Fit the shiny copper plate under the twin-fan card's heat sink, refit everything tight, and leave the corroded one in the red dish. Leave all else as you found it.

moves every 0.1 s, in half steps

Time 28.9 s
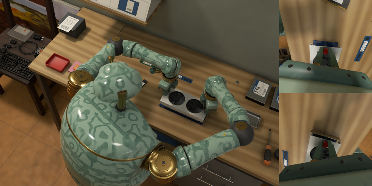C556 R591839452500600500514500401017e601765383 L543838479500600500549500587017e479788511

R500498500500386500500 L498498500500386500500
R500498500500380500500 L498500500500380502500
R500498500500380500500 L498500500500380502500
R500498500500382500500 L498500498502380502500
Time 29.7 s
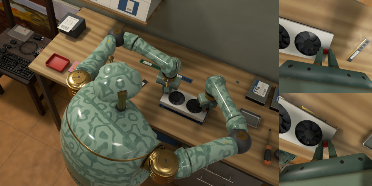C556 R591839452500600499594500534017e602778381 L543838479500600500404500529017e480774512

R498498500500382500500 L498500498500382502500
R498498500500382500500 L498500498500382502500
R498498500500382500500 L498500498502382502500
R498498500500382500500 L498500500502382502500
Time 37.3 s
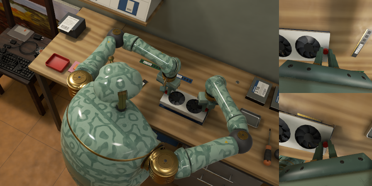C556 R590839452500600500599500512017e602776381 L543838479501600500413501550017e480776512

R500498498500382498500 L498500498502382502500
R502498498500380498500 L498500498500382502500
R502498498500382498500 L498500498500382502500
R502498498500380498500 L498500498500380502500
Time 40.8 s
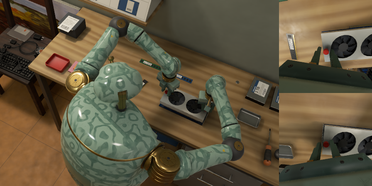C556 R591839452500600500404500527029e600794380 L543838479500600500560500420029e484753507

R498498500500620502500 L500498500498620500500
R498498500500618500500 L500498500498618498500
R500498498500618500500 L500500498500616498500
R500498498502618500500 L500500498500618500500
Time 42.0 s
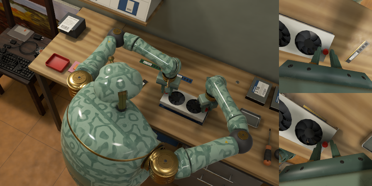C556 R591839452500600500598500517029e602775381 L543838479500600500411500545029e480776512

R498498500500618500500 L498498500500618500500
R498498500500620500500 L498498500500620500500
R498500498500618500500 L500500498500620498500
R498500498502618502500 L500500498500618498500
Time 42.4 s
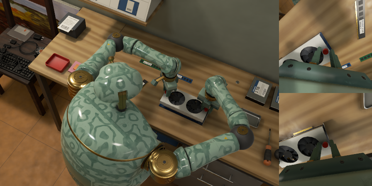C556 R591839452500600500575500434029e602769382 L543838479500600500481500598029e479783512

R498498500502618502500 L500498498500618500500
R500498500500618500500 L500498498500616500500
R500498500500610500500 L500500500500610498500
R498498500500568500500 L498500500500568498500
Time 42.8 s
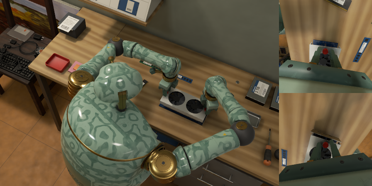C556 R591839452500600500502500400029e601763383 L543838479500600500558500581029e479790511

L498500498500526500500
hold
hold
R500498498500450500484 L500498500500448500484
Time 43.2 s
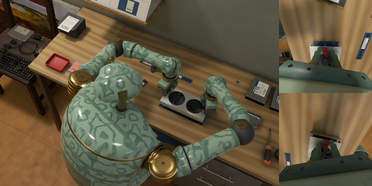C556 R591839452500600500503500400029e601762383 L543838479500600500558500581029e479791511

R500498498500400500500 L500498500500400500500
R500500500500384500500 L500498500500384500500
R500500500500382500500 L498498500500380502500
R500500500500380500500 L498498500500380502500
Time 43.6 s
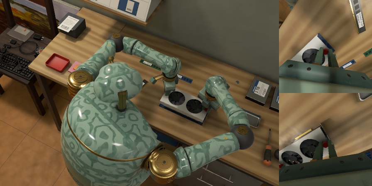C556 R591839452500600500578500438017e602769382 L543838479500600500475500597017e479784512

R500500498500380500500 L498498498500382500500
R500500498500380500500 L498498498500380500500
R500500498500382498500 L498498498500382502500
R500500498500382498500 L498498498500382502500
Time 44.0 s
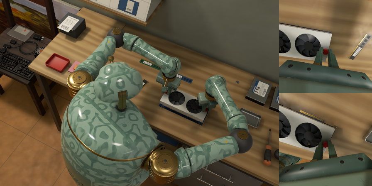C556 R590839452500600500597500523017e602775381 L543838479501600500409501541017e480777512

R502500498500382500500 L498498498500380502500
R502500498500380500500 L498498498500380502500
R502500498500380498500 L498500500500382502500
R502500498500380498500 L498500500500382502500
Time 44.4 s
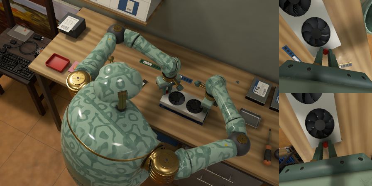C556 R590839452499600500542500591017e602781380 L543838479501600500411501454017e480770512

R502500498500382498500 L498500500500382502500
R502500500500382498500 L498500500500382504500
R502500500502380498500 L498500500500380504500
R504500500502382498500 L498500500502382502500
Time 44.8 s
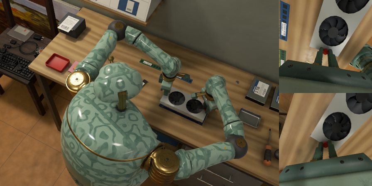C556 R590839452500600500456500590017e601787380 L543838479500600500481500402017e482762510

R504500500500382498500 L498500500502382502500
R502500500500382498500 L498500500500380502500
R502500500500380498500 L498500500500380500500
R502500500500382498500 L498500500502382500500
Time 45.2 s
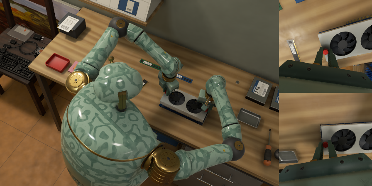C556 R590839452500600500402500522017e600793380 L543838478501600500565499424017e484755508

R502500500500384498500 L498500502502382502500
R502500500500380498500 L498500502500380502500
R502498500500390500500 L498500502500390502500
R502492500500432500500 L496494502502432502500
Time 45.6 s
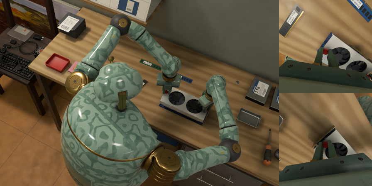C556 R590839452499600500418499443017e598798381 L544837478500600499600500496017e486747504

R502486500500476498500 L496488502
R502488500 L496488502502498500500
hold
hold
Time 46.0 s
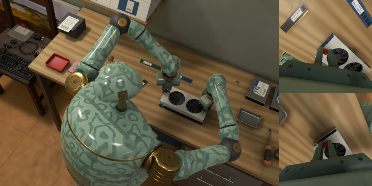C556 R591837452500600500421500439017e598798381 L543836479500600500600500501017e486744503

hold
R502484496500546500500 L498482506500514500500
R510470494500592500500 L493468518500530500500
R524476487500608502500e515464485 L482474543498542500500
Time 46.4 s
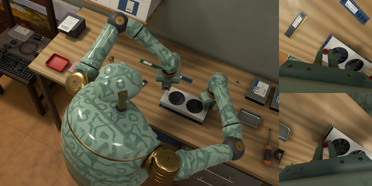C556 R593833451500600500402500480017e600793381 L542831482500600500599500485017e483744504

R535492483502610502500 L472492567498550500500
R537506483500610500500 L469500579500552500500
R533512485500612500500 L467504579502554500500
R524522489500612500500 L474522565500554500500
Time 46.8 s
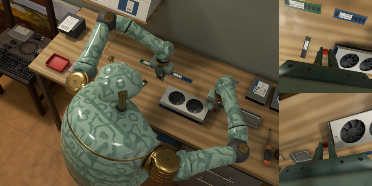C556 R600835448500600500420500559017e603788376 L535832498500600500585500448017e471750512

R514532492500612500500 L482542545500554500500
R506542496500610500500 L491556524500548500500
R502546498500610500500 L496558506500542498500
R500546498500610500500 L498556498502536498500
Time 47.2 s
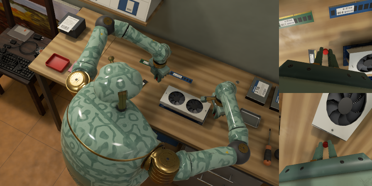C556 R602845447500600500490500600017e603788375 L533844503500600500562500422017e468761516

R498546500502606500500 L500550498502530500500
R498544500502582500500 L500540498500518500500e508524500
R500536498500550500500 L500526498500508498500e504512500
R498518500500524500500 L498510500
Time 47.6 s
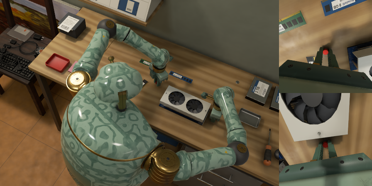C556 R602853447500600500542500591017e602791375 L533852503501600501552500415017e469766516

R498504500 L498504500500500500500
hold
hold
R500500500 L500500500500500500500
hold
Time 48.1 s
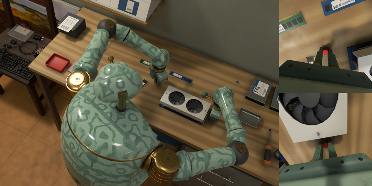C556 R602853447500600500543500590017e602791375 L533852503500600500552500415017e469766516

hold
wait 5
R500500500500500500540 L500500500500500500540
R500500500500500500540 L500500500500500500540
R500498500500498500540 L500498500500500500538
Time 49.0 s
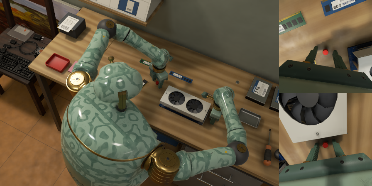C556 R602853447500600500544500590057e602791375 L533852503500600500552500415057e469766516

R498496498500498500540
R498498498500500500540
R500500500500500500513
R500494500 L498494498500506500500
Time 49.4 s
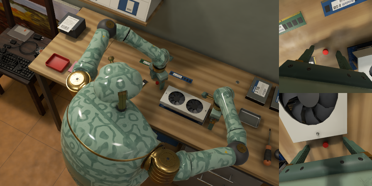C556 R602853447500600500543500590110e602791375 L533852503500600500552500415072e469766516

R498470500 L498474496500526498500
R496446498 L498454494502546494500
R496430498 L496448486505556484500
R490428504500502500500 L495452478505556476500
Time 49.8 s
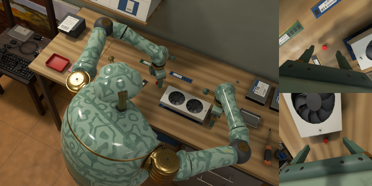C556 R602843447500600500543500590110e603785374 L533844501506600501525500403072e464764517

R461440519 L493460474503550470500
R433456534500502500500 L493468470501542468500
R412476545500502500500 L493472468497538468500
R400492551500502500500 L493470466495538468500
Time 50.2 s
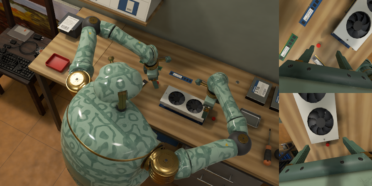C556 R589834454500600500545500589110e602779382 L532836495529596498491500400072e450766520

R396500552500502500500 L493470466493538468500
R404504549500502500500 L493470466491538468500
R429520536500502502500 L491470466487538470500
R457530523500502502500 L491474468487534474500
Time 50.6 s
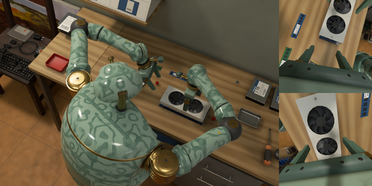C556 R569836463500600500546500589110e595778395 L530830488548586481463500407072e436771520

R482522509 L497484482492518486500
L500494494
hold
L500500498500500500500
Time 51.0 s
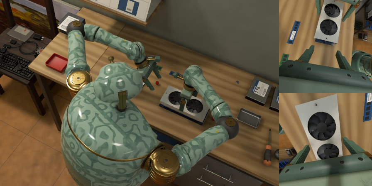C556 R567838464500600500547500588110e594780397 L530828486551582475455500410072e433772519

R500500498502500498500
R498502496506500496500
R496504496510502494500
R498506498510502494500
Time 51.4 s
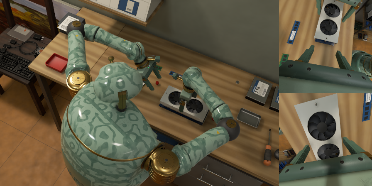C556 R566839464502600504547495588110e595781395 L530828486551582475455500410072e433772519

R500508500506500496500
R500508502
R502506504
R502506502496500504500
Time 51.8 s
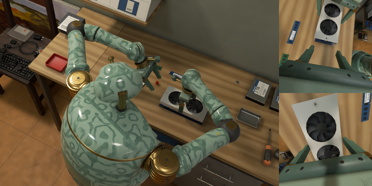C556 R567841465504600507547492588110e595782395 L530828486551582475455500410072e433772519

R500508500492500506500
R498512498492500504500
R498512498492500504500
R498506498
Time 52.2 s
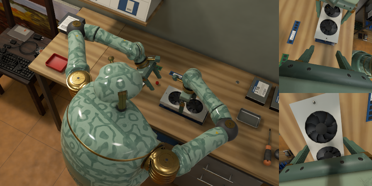C556 R567843465500600501547499588110e594783397 L530828486551582475455500410072e433772519

hold
hold
R500500498500500500492
hold
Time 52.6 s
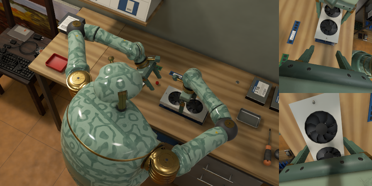C556 R567844464500600500547500588107e593784397 L530828486551582475455500410072e433772519

hold
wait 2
R500490500
R500476500
R500466500
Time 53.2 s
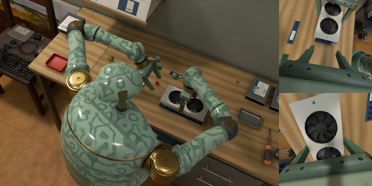C556 R567840465500600500547500588108e594782397 L530828486551582475455500410072e433772519

R498462498
R498464498
R500466498
R500474500
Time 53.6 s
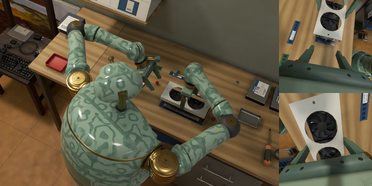C556 R567833464500600500547500588108e594777397 L530828486551582475455500410072e433772519

hold
hold
R502496496
R513486484
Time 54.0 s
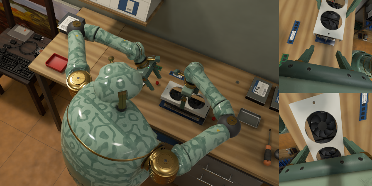C556 R567832464500600500547500588108e594776397 L530828486551582475455500410072e433772519

R527476469
R548482448
R567494428
R575500419
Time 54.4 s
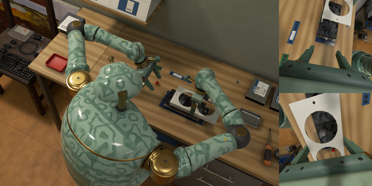C556 R579829452500600501547500588108e601774385 L530828486551582475455500410072e433772519

R575502419
R575502419
R575502419
R577500419
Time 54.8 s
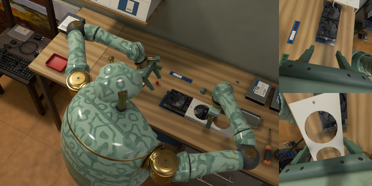C556 R596830434499600500547500588108e606776365 L530828486551582475455500410072e433772519

R577502419
R575506421
R569514426500500498500
R548538448
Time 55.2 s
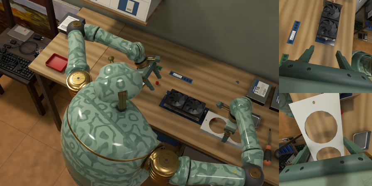C556 R612833418500600501547500588108e607778347 L530828486551582475455500410072e433772519

R527562471
R510574488
R502570498
R500554500
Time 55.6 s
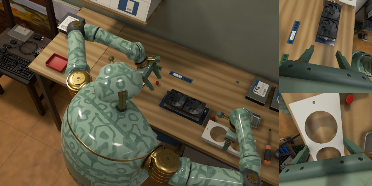C556 R614848416500600500547500588108e606785344 L530828486551582475455500410072e433772519

R498536500
R498516500
hold
R500502500
hold
R500498500
hold
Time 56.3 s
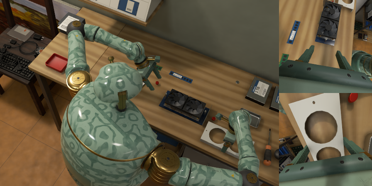C556 R614851416500600500547500588108e605787344 L530828486551582475455500410072e433772519

hold
hold
R498500498500500500510
hold
R500498500
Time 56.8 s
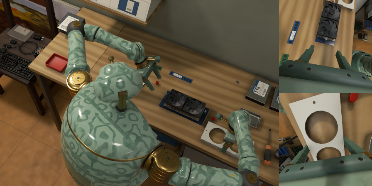C556 R614851416500600500547500588110e605787344 L530828486551582475455500410072e433772519

R500476500 L508500494
R500450500 L522502487
R496434502 L537502477
R490428510 L549504472
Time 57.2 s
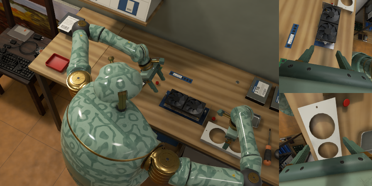C556 R614840416500600500547500588110e606783344 L536829482551582475455500411072e439772520

R471442535 L555504470
R446464564 L559504468
R429486582 L559504468
R425496587 L559504466
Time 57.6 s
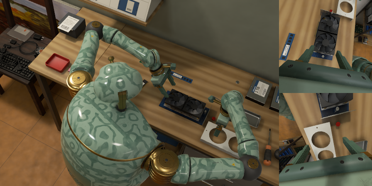C556 R602834431500600500547500588110e607779356 L549830476551582474455500411072e455773520

R423498589 L559504466
R425498589 L559504468e569498482
R423498591 L553512470e561502482
R425500589 L543520475
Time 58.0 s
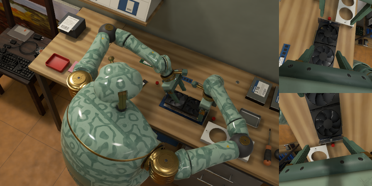C556 R585834450500600500547500588110e603778378 L562832469551582474455500411072e470773516

R442514568 L527524485
R460530545 L512526492
R481526519 L504518496
R494510506
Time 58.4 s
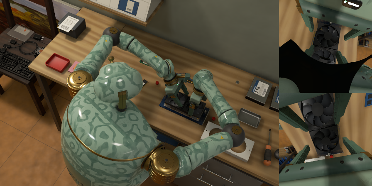C556 R577838459500600500547500588110e598781389 L565837468551582474455500410072e475777515

L498498500
hold
hold
hold
R500512500500500500495
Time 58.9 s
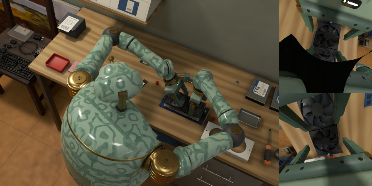C556 R577838459500600500547500588110e598781389 L565837468551582475455500410072e474777515

R498524500
R498526500
R500520500
R500510498
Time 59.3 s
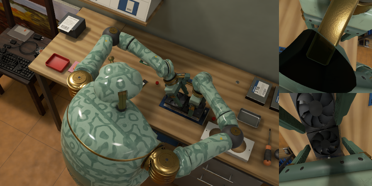C556 R577843459500600500547500588105e598784389 L565837468551582475456500410072e474777515

hold
hold
hold
R498500500500500500475
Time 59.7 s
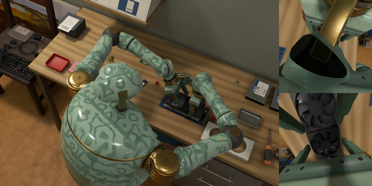C556 R577844459500600500547500588100e598784389 L565837468551582475456500410072e474777515

hold
hold
hold
L500504500
R498498500 L500512500500502500500
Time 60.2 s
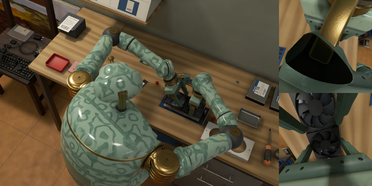C556 R577844459500600500547500588091e598784389 L565838468551582475455500411072e474777515

R498494500 L498516498
R498490500 L498516498
R498484500 L498516498
R498478500 L498520498
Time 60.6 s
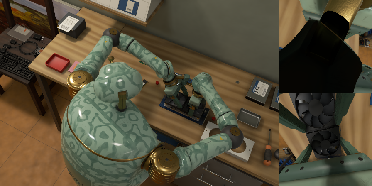C556 R577844459500600500547500588091e598784389 L565839468552581474455501411072e474779515

R498472500 L498524500
R498466500 L498528500
R500466500
R504486500
